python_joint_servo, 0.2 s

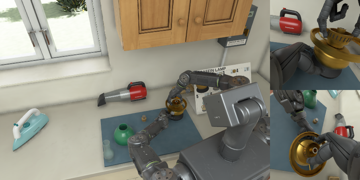R joints 91 37 -105 66 109 -59 -36, 611 -213 128, -14 -23 -96, 49 83 -27, 52, tips 13 8 105, 20 72 105, 5 72 105, -8 33 53, -18 33 48. L joints 63 1 -96 56 14 -20 127, 608 -171 32, 6 -77 -64, -100 -7 -1, 33, tips 16 -8 104, 15 -71 105, 6 -37 61, -9 -34 55, -18 -33 49. Torso joints 838. Base. Camera -164 398 1030, 71 -30 -63, -43 -90 -5
right.servo_j([1.588, 0.641, -1.828, 1.155, 1.906, -1.036, -0.624])
right.gripper.move(0.052)
right.move_thumb(0.013, 0.008, 0.105)
right.move_index(0.020, 0.072, 0.105)
right.move_middle(0.005, 0.072, 0.105)
right.move_ring(-0.008, 0.033, 0.053)
right.move_little(-0.018, 0.033, 0.048)
left.servo_j([1.094, 0.014, -1.682, 0.980, 0.250, -0.353, 2.219])
left.gripper.move(0.033)
left.move_thumb(0.016, -0.008, 0.104)
left.move_index(0.015, -0.071, 0.105)
left.move_middle(0.006, -0.037, 0.061)
left.move_ring(-0.009, -0.034, 0.055)
left.move_little(-0.018, -0.033, 0.049)
torso.move(0.838)
base.move(0.000, 0.000, 0.000)

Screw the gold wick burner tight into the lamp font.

right.servo_j([1.709, 0.667, -2.018, 1.340, 1.635, -0.883, 0.348])
right.gripper.move(0.036)
right.move_thumb(0.014, 0.029, 0.102)
right.move_index(0.019, 0.060, 0.104)
right.move_middle(0.005, 0.060, 0.103)
right.move_ring(-0.008, 0.033, 0.051)
right.move_little(-0.017, 0.034, 0.046)
left.servo_j([1.092, 0.000, -1.690, 0.956, 0.260, -0.347, 2.216])
left.gripper.move(0.031)
left.move_thumb(0.013, -0.010, 0.104)
left.move_index(0.013, -0.070, 0.105)
left.move_little(-0.017, -0.033, 0.049)
torso.move(0.837)
